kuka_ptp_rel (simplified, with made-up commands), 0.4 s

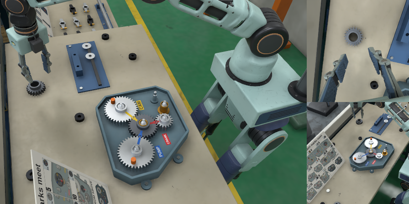R joints 16 60 -9 49 4 67 -139, 672 -245 118, 3 -8 -100, -89 -46 1, 56. Torso joints 405. Base. Camera 605 551 828, -27 -60 -75, -94 34 7

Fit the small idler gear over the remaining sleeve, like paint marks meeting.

PTP_REL {A1 3.58, A2 8.95, A3 2.54, A4 -9.70, A5 -1.60, A6 -0.76, A7 -11.31}
